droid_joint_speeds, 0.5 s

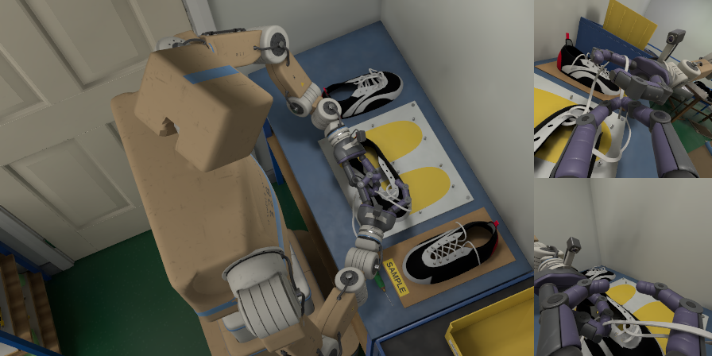R joints 4 15 -45 83 -3 17 108, 411 3 158, 66 75 1, 74 -66 -10, 34, tips 0 -26 130, 0 25 131. L joints 57 20 -133 65 42 29 -170, 363 0 120, 10 -98 -19, -87 -18 47, 0, tips 0 4 146, 0 -7 147. Torso joints 621. Base. Camera 51 -580 1660, 5 43 -90, 92 -37 -12

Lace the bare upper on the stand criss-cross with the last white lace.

[0.00, -0.01, 0.00, -0.02, 0.00, 0.03, -0.01, 0.73, 0.000, 0.000, 0.000, 0.000, 0.000, 0.000, 0.13, 0.09, 0.01, 0.01, -0.11, 0.08, 0.18, 1.00, 0.000, 0.000, 0.000, 0.000, 0.000, 0.000, 0.000, 0.000, 0.000, 0.000]
